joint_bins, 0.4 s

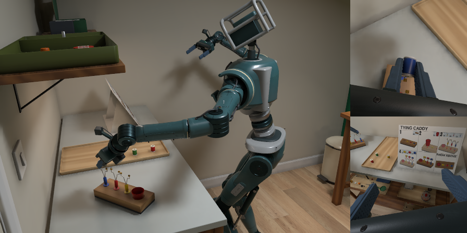R joints 66 79 -34 106 -50 66 -42, 447 -269 1235, 43 80 -42, 90 -41 16, 110. L joints 110 103 -111 72 -62 54 -45, 398 686 984, 69 -8 -72, -8 -100 4, 20. Torso joints 400. Base. Camera -316 1412 1536, 45 -82 -36, -88 -46 -4

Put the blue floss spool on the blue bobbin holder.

128 128 128 128 128 128 128 255 127 127 122 127 133 122 124 0 128 128 128 128
